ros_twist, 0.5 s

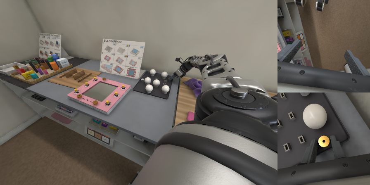R 358 -752 22, 57 4 -82, 8 -100 0, 34. L 293 199 396, 0 0 -100, 0 100 0, 110. Base. Head -48 39. Camera 98 -63 425, 52 -57 -63, -74 -68 0

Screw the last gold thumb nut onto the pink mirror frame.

right_twist: {linear: {x: 0.000, y: 0.000, z: 0.017}, angular: {x: 0.00, y: 0.00, z: 0.00}}
right_gripper: {position: 0.000}
left_twist: {linear: {x: 0.000, y: 0.000, z: 0.000}, angular: {x: 0.00, y: 0.00, z: 0.00}}
left_gripper: {position: 0.110}
cmd_vel: {linear: {x: 0.000, y: 0.000}, angular: {z: 0.000}}
head: {pan: 0.00, tilt: 0.00}
